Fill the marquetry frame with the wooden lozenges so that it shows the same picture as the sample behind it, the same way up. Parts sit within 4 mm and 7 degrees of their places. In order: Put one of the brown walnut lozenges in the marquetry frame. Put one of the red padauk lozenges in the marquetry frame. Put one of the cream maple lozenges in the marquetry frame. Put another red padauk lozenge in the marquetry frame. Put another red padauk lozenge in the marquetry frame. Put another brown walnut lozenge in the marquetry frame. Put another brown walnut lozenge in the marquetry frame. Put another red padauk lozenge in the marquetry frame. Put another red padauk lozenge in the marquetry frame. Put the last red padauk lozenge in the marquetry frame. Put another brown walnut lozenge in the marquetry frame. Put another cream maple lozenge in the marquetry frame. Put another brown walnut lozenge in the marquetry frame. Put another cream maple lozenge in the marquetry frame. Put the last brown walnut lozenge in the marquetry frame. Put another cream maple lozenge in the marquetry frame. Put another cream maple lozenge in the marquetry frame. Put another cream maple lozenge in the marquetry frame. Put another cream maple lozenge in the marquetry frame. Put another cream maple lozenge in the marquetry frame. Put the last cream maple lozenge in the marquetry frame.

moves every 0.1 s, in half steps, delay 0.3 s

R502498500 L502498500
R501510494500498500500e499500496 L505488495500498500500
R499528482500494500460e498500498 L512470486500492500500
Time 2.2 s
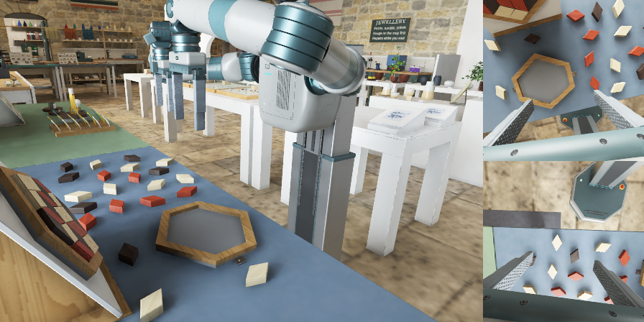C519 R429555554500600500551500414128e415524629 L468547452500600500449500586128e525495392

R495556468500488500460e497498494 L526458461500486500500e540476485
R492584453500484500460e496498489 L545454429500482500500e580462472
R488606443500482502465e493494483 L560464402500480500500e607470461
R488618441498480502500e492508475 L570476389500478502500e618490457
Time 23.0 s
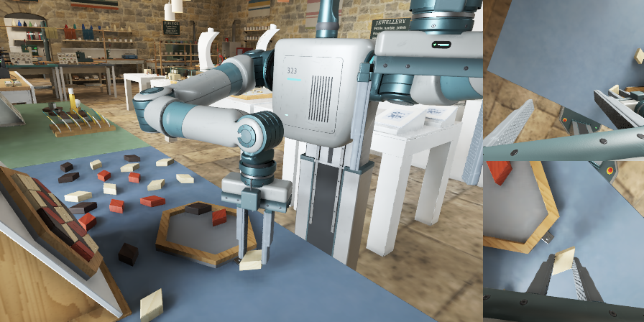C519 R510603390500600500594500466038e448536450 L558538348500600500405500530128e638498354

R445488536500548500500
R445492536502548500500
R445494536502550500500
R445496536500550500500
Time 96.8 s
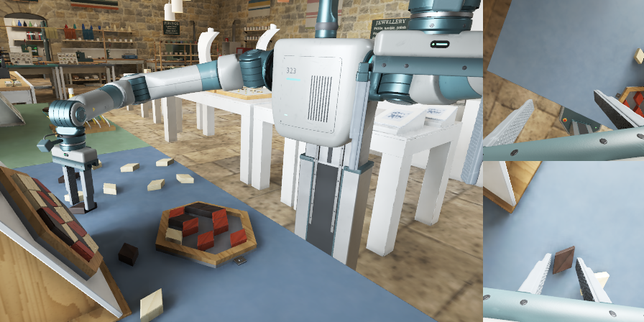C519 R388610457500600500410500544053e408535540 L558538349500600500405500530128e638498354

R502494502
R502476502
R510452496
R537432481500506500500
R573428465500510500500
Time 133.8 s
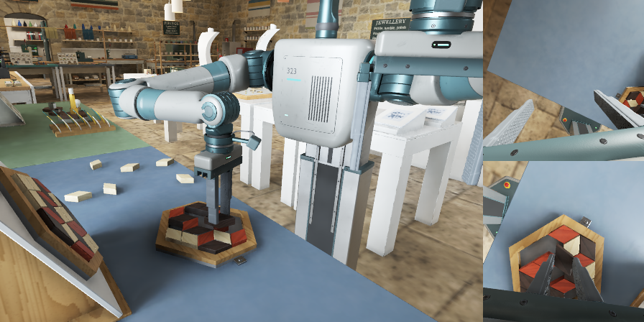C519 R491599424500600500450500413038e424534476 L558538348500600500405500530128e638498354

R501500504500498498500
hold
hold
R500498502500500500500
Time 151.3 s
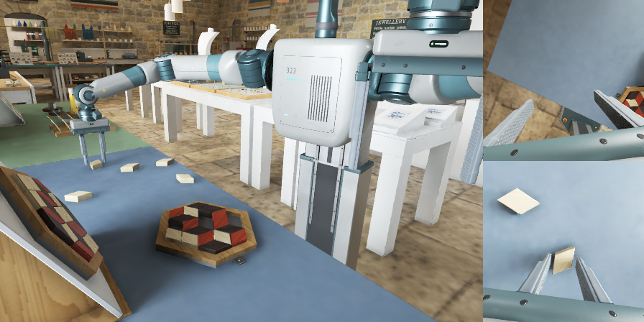C519 R358610548500600500419500441053e426520594 L558538349500600500405500530128e638498354

R502492502
R504474499
R509452494
R529434469500496500500
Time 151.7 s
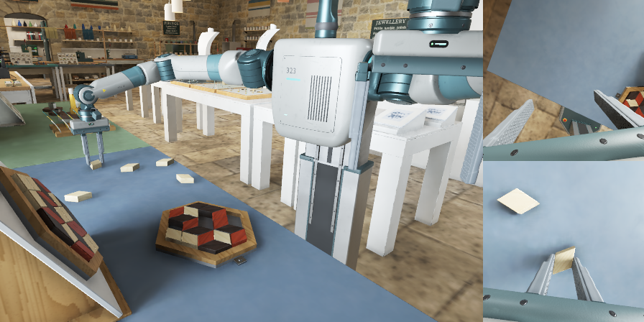C519 R358610548500600500419500441038e425520594 L558538349500600500405500530128e638498354

R553426442500492500500
R575440416500488500500
R589460402500486500500
R595480394500486500500
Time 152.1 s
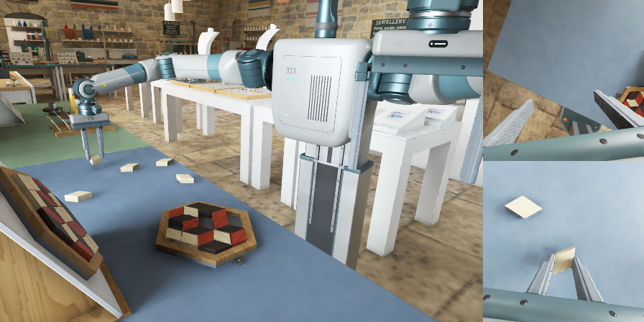C519 R360603545500600500420500440038e426518596 L558538349500600500405500530128e638498354

R597492390500486500500
R597496392500486498500
R599498390498486498500
R599498390498486498500
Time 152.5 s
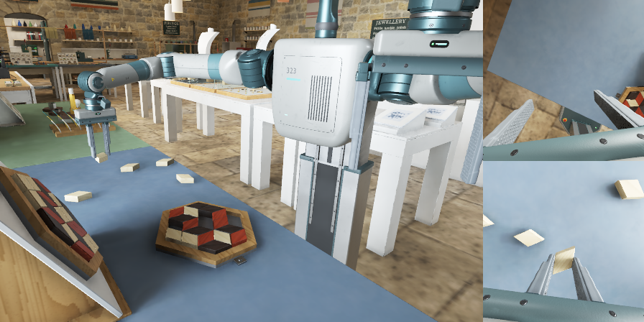C519 R374597529499600501425500434038e427517596 L558538349500600500405500530128e638498354

R599498390498486498500
R599498392500486498500e463520435
R597498390500486500500
R597498390500486500500
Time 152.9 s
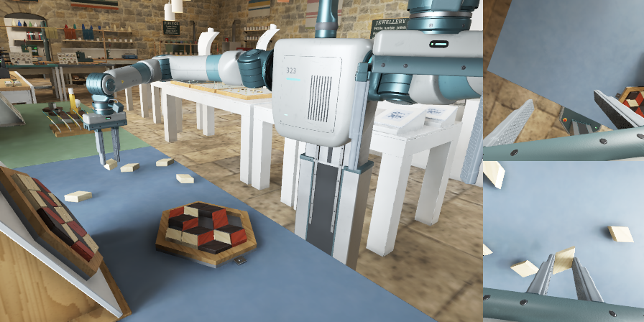C519 R390597511499600500430500428038e423520591 L558538349500600500405500530128e638498354

R597498390500486500500
R597498392500486498500
R597496392500486498500
R599498390500486498500e466526382
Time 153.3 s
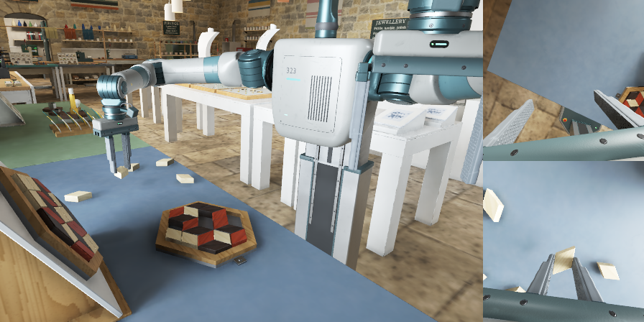C519 R403597495499600500435500424038e417523579 L558538349500600500405500530128e638498354

R597498390498486500500
R597498390498486500500
R597498392500486500500
R597498392500486498500
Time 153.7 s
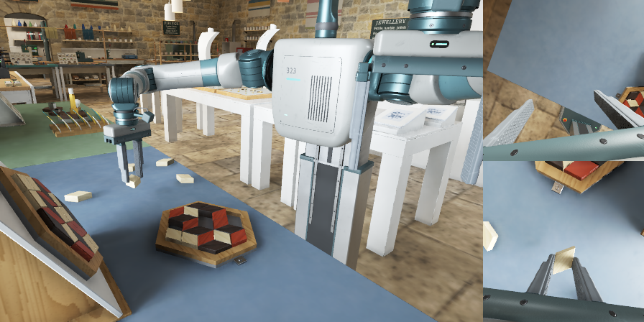C519 R421597475500600500442500418038e411529562 L558538349500600500405500530128e638498354

R599498392500486498500
R597500392498486498500e507520355
R597502392498486500500e515514351
R592508397498486500500e523518360
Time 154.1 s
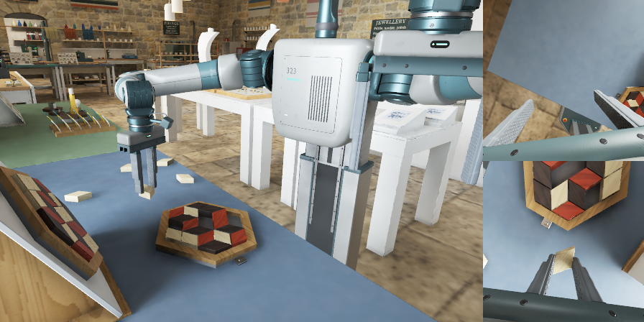C519 R435597459500600500448500414038e408533539 L558538349500600500405500530128e638498354

R585512406500486500500e528518369
R568520425500488500500
R551522444498490500500
R531518468
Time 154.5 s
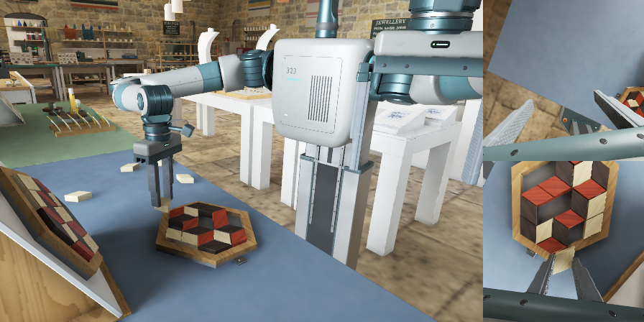C519 R452598439500600500456500410038e410536515 L558538349500600500405500530128e638498354

hold
R504502497
hold
hold
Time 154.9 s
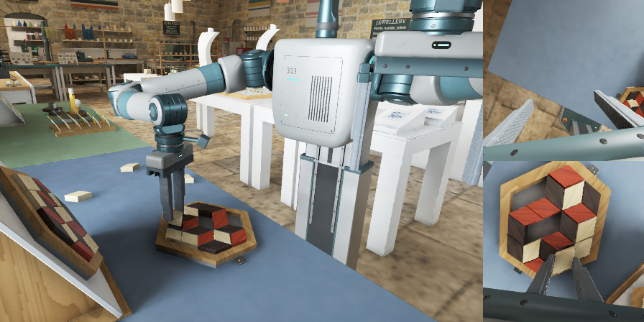C519 R461601430500600500461500408038e414539501 L558538348500600500405500530128e638498354

hold
R500504502
R498510502
R499518504
R501522504
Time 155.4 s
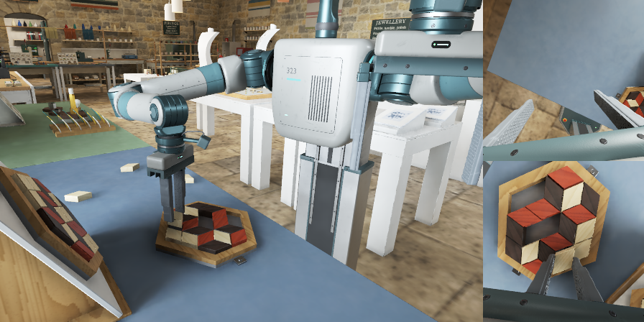C519 R461601429500600500461500408038e414539500 L558538348500600500405500530128e638498354

R501524504
R500522502
hold
R500506502500500500515
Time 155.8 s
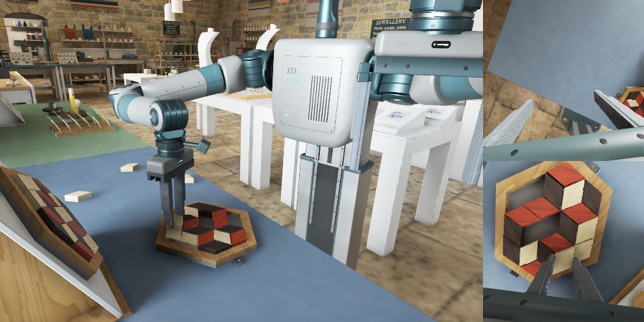C519 R461605429500600500461500408038e414541501 L558538349500600500405500530128e638498354

hold
hold
hold
hold
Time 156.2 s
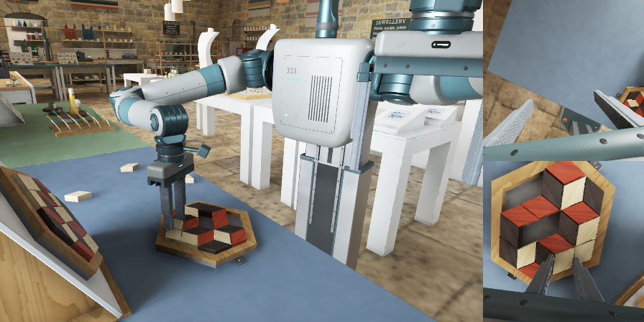C519 R461607429500600500461500408052e414542501 L558538349500600500405500530128e638498354

hold
R495478505
R486460511
R452448529500496500500
R419454546500494500500
R389468564500492500500
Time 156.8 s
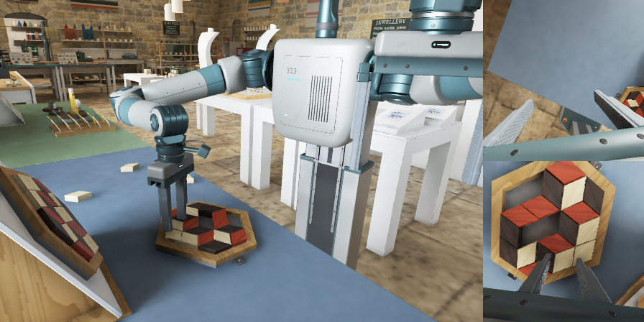C519 R461607429500600500461500408053e414542501 L558538348500600500405500530128e638498354

R378482570500492500500
R374490572500490500500
R374496570500490500500
R374498570500490500500
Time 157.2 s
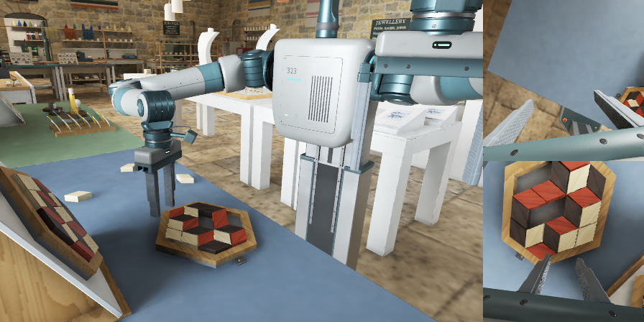C519 R450599435500600500464500407053e411537511 L558538348500600500405500530128e638498354

R374498570500490500500
R374498572500490500500
R374498572500490502500
R374498572500492502500
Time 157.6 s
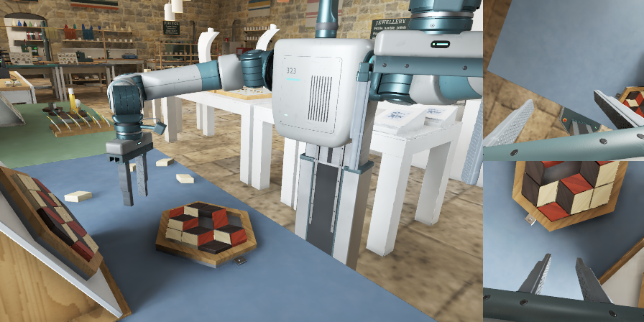C519 R429598446500600500469500405053e408533529 L558538349500600500405500530128e638498354

R374498570500492502500e504482558
R374502570500492502500e505484550
R376506570500490502500e505488542
R382514567500490502500e503492530
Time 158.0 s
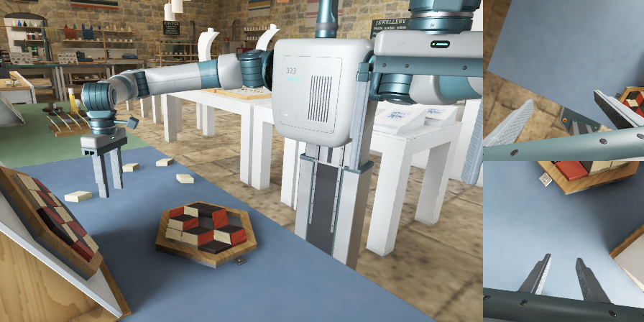C519 R408598458501600500474500403053e408531543 L558538349500600500405500530128e638498354

R393520561500490502500
R413528549500492502500
R439532535500494502500
R465526520500496502500
